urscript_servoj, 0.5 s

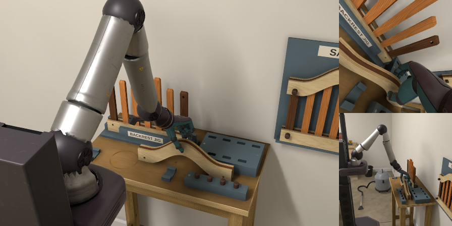R joints 10 47 3 115 37 -28 -55, 533 -125 908, -2 -41 -91, 100 -5 0, 41, tips 15 19 124, 24 75 125, 6 75 125, -10 40 66, -21 39 59. Torso joints 783. Base. Camera -539 -475 1761, 79 29 -54, 34 -94 -2
servoj([0.1809, 0.8214, 0.0502, 2.0063, 0.6542, -0.4974, -0.9600])
rq_move(146)
set_thumb([0.015, 0.019, 0.124])
set_index([0.024, 0.075, 0.125])
set_middle([0.006, 0.075, 0.125])
set_ring([-0.010, 0.040, 0.066])
set_little([-0.021, 0.039, 0.059])
set_torso([0.783])
set_base([0.000, 0.000, 0.0000])

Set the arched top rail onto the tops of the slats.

servoj([0.1878, 0.8438, 0.0582, 2.0014, 0.6369, -0.5158, -0.9449])
rq_move(161)
set_thumb([0.015, 0.024, 0.124])
set_index([0.024, 0.070, 0.125])
set_middle([0.006, 0.071, 0.125])
set_ring([-0.010, 0.041, 0.066])
set_base([0.000, 0.000, -0.0001])
